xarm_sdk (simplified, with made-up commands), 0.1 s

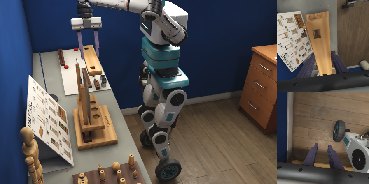R 21 -341 467, 0 0 -100, 0 100 0, 36. L 528 353 1210, -1 33 -94, -100 0 1, 55. Base. Camera 661 1472 1728, -26 -80 -54, -95 30 3
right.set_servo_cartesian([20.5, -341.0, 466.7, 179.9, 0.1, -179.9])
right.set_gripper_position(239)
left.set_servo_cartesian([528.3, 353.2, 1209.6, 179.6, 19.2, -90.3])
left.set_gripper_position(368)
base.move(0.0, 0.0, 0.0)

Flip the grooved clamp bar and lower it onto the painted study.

left.set_servo_cartesian([560.7, 354.3, 1199.6, 180.2, 19.0, -90.2])
left.set_gripper_position(302)
